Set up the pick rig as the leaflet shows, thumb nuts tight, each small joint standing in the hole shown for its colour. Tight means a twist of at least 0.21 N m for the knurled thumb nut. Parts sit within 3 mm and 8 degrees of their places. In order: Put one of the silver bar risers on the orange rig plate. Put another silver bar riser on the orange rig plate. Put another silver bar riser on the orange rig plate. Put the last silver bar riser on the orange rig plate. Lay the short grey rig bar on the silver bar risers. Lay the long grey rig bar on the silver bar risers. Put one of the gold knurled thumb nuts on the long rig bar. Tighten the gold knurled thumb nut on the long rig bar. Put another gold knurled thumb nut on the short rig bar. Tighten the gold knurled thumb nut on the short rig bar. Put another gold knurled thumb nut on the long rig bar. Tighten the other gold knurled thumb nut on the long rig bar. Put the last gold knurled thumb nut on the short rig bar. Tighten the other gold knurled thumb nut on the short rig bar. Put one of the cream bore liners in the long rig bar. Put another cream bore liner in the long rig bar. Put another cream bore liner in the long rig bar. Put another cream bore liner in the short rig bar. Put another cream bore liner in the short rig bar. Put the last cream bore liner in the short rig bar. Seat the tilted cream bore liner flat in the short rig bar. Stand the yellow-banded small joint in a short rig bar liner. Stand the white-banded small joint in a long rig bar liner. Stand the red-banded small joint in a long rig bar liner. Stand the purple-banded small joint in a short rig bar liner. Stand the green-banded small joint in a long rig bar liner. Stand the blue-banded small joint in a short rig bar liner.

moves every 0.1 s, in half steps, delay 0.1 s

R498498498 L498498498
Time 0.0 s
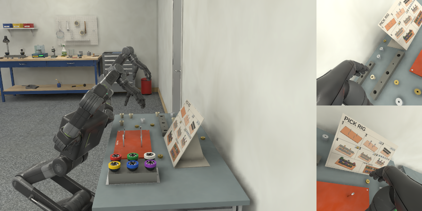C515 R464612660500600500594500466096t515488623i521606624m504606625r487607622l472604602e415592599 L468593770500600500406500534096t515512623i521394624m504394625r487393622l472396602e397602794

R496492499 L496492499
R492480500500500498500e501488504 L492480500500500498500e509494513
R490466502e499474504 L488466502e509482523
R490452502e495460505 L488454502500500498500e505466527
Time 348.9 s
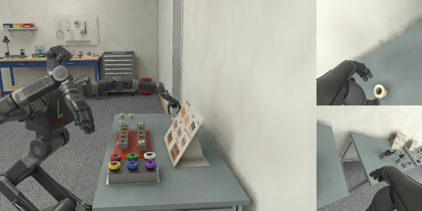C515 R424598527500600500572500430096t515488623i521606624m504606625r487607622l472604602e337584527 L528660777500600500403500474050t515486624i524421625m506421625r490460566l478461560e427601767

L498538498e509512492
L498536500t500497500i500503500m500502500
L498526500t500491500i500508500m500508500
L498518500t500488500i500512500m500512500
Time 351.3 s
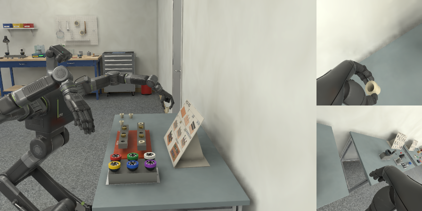C515 R424598527500600500572500430096t515488623i521606624m504606625r487607622l472604602e336583527 L512642747500600501402500480026t515474624i524433625m506433625r490458556l478458551e416591776

L442498395500504500500e507490493
L442500395498506502500e512490487
L445498397498506502500e519490482
L443500397e522486477
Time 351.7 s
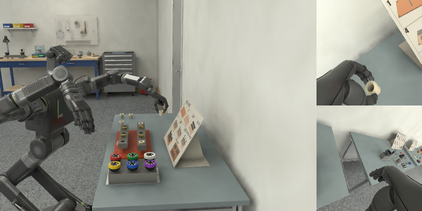C515 R424598526500600500572500430096t515488623i521606624m504606625r487607622l472604602e336583527 L502642728501600501402501482026t515474624i524433625m506433625r490458556l478458551e417590775

L443498397500504500500e527480470
L443500399500504500500
L445496399498506500500
L443498397
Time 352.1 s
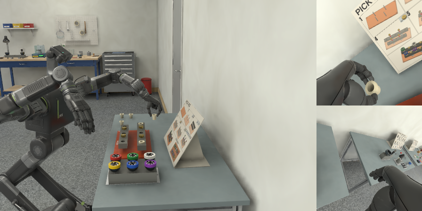C515 R424598526500600500572500430096t515488623i521606624m504606625r487607622l472604602e336583527 L489642704501600501401501486026t515474624i524433625m506433625r490458556l478458551e424586767

L443500399500504502500e541474439
L443498399500504502500
L446500403500504500500
L455514419500504500500
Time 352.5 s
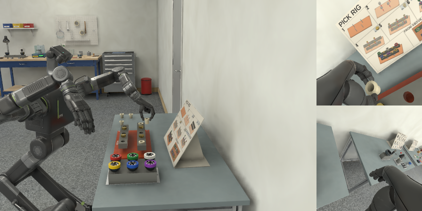C515 R424599526500600500572500430096t515488623i521606624m504606625r487607622l472604602e336584527 L478642682500600501401500489026t515474624i524433625m506433625r490458556l478458551e433581754

L466530443500504500500
L482532471e516504468
L492526489498502500500
L498512500
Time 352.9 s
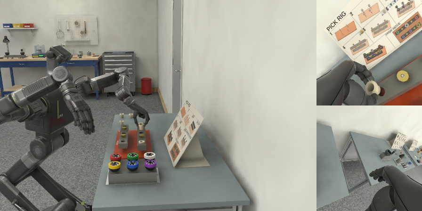C515 R424599526500600500572500430096t515488623i521606624m504606625r487607622l472604602e336584527 L472648672500600501400500491026t515474624i524433625m506433625r490458556l478458551e437582746

hold
hold
hold
hold
hold
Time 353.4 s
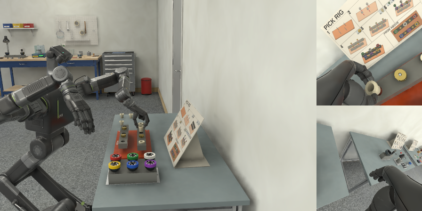C515 R424599526500600500572500430096t515488623i521606624m504606625r487607622l472604602e336584527 L472649671500600500400500491026t515474624i524433625m506433625r490458556l478458551e437583746

L499500504
hold
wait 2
L498500502
L496504503
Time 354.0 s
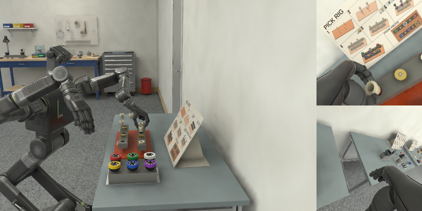C515 R424599526500600500572500430096t515488623i521606624m504606625r487607622l472604602e336584527 L472649672500600500400500491026t515474624i524433625m506433625r490458556l478458551e437583747

L496508503
L498510502
L498508502
L498508502
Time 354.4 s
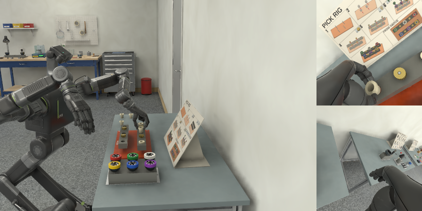C515 R424599526500600500572500430096t515488623i521606624m504606625r487607622l472604602e336584527 L472651672500600500400500491026t515474624i524433625m506433625r490458556l478458551e438584746

L498508502
L498508502
L498508502
L498508502
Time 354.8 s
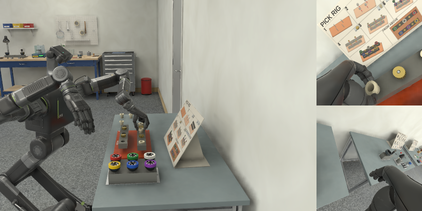C515 R424599526500600500572500430096t515488623i521606624m504606625r487607622l472604602e336584527 L472653672500600500400500491026t515474624i524433625m506433625r490458556l478458551e438585746

L498508502
L498508502
L498508502
L498508502
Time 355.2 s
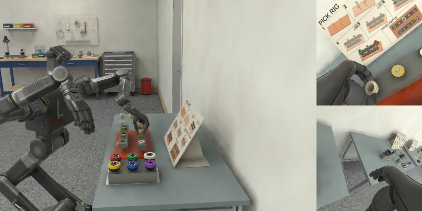C515 R424599526500600500572500430096t515488623i521606624m504606625r487607622l472604602e336584527 L472656672500600500400500491026t515474624i524433625m506433625r490458556l478458551e438586746

L498506502t501491498i499504499m500504499
L498504502t500499500i500501500m500501500
L498502502t500501500i500499500m500499500
Lt500502500i500498500m500498500
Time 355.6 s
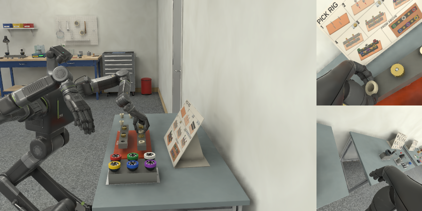C515 R424599526500600500572500430096t515488623i521606624m504606625r487607622l472604602e336584527 L472657672500600500400500491029t515476625i524432625m506432625r490458556l478458551e438587746

Lt500502500i500497500m500498500
Lt500502500i500497500m500497500
Lt500505500i500493500m500493500r500500503l500501503
Li500492500m500492500r500501504
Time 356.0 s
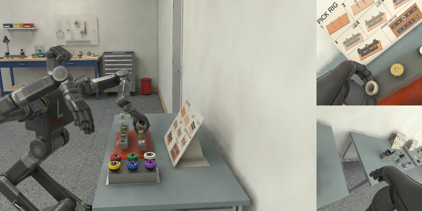C515 R424599526500600500572500430096t515488623i521606624m504606625r487607622l472604602e336584527 L472657672500600500400500491034t515478624i524429625m506429625r490458557l478458551e438587746

Li499492500m500493500r501503504l501502506
Li499497501r500501505l500501503
L498494502i500501501m500499501r500500504l500500503
L498484500498500502500i500503500m500502500r500500504l500500502
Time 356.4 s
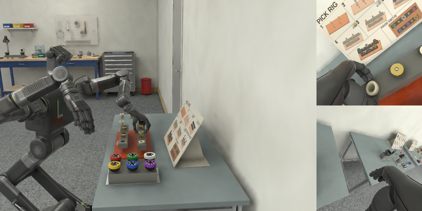C515 R424599526500600500572500430096t515488623i521606624m504606625r487607622l472604602e336584527 L472657672500600500400500491044t515481624i523422626m506422625r490459563l478460556e438587746

L498468500r500500502
L498452502m500502500r500500502
L498448502l501500501e491474504
L498460502r500500501e493476504
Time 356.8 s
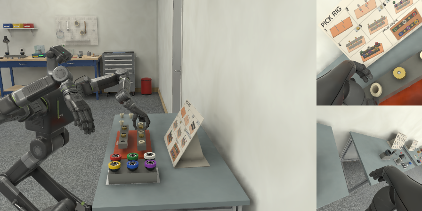C515 R424598526500600500572500430096t515488623i521606624m504606625r487607622l472604602e336584527 L472649672499600500400499491042t515482624i523425625m506424625r490459565l478460558e437583747

L500476502
Ll500501501
hold
L498498502
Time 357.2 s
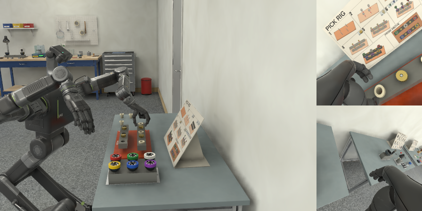C515 R424599526500600500572500430096t515488623i521606624m504606625r487607622l472604602e336583527 L472646672499600500400499491042t515482624i523425625m506425625r490460566l479461559e436582747

hold
B499497504
B497489516
B495478534
B493467551
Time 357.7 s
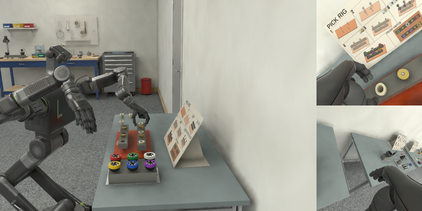C515 R428598528500600500575500434096t515488623i521606624m504606625r487607622l472604602e340583523 L470646675499600499401499487042t515482624i523425625m506425625r490460566l478461560e430582748

B491459562
B490455568
B491455569
B492458564
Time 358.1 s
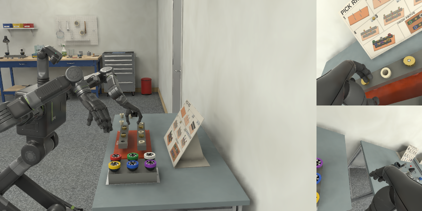C515 R441598528500600500585500447096t515488623i521606624m504606625r487607622l472604602e353583512 L458646681499600500404499471042t515482624i523425625m506425625r490460566l478461560e411581748

L501500504500500500500 B493465554
B494475539
L499500506 B496486521
L499500506
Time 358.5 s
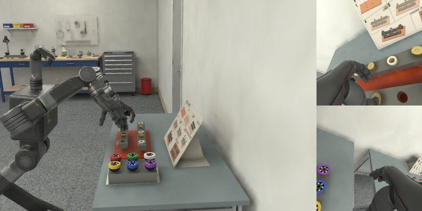C515 R453599531500600501591501459096t515488623i521606624m504606625r487607622l472604602e370583503 L449646685499600500409499458042t515482624i523425625m506425625r490460566l478461560e390582745

hold
hold
hold
hold
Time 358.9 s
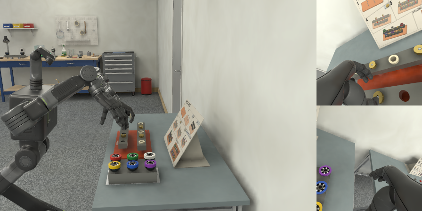C515 R454598533500600500591500459096t515488623i521606624m504606625r487607622l472604602e371583502 L448646686499600499410499457042t515482624i523425625m506425625r490460566l478461560e389582744

hold
hold
hold
Lt500501500i500499500m500499500
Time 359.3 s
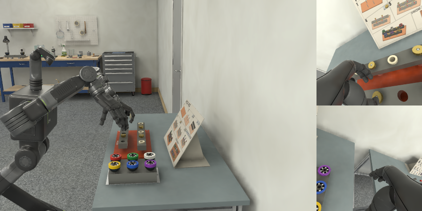C515 R454599532500600500591500459096t515488623i521606624m504606625r487607622l472604602e371583502 L448646685499600500410499457042t515482624i523425625m506425625r490460566l478461560e389581744

L498498511500502500500t500504500i500496500m500496500
L496500523500504498500
L497502545500508498500
L495504568500512500500
